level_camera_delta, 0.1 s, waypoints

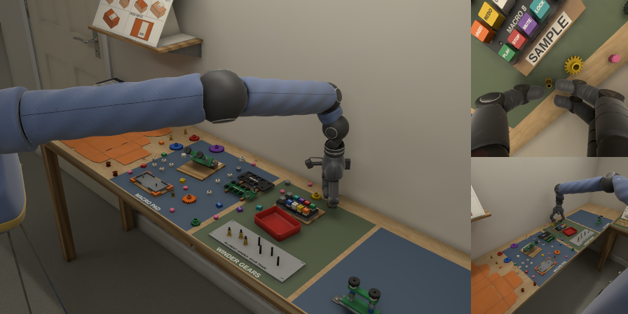R 313 876 1298, 7 100 5, 9 -6 99, 16, tips 0 -20 158, 15 19 160, -15 19 160. Base. Camera 1699, 1 49 87, 100 -1 0

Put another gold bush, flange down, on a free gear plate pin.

R500514500501500500490t500504500i500495500m500495500 B500500500
